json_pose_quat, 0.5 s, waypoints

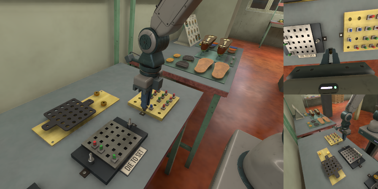R 458 -29 108, 0 0 -100, 9 -100 0, 10. Base. Camera 208 360 448, 48 -69 -55, -78 -62 9
{"arm": {"position": [0.458, -0.029, 0.108], "rotation": [0.000, 0.999, 0.047, -0.001], "gripper": 0.010}, "base": [0.000, 0.000, 0.000]}

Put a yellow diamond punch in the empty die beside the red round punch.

{"arm": {"position": [0.486, 0.117, 0.104], "rotation": [-0.001, 0.999, 0.047, 0.000], "gripper": 0.000}}
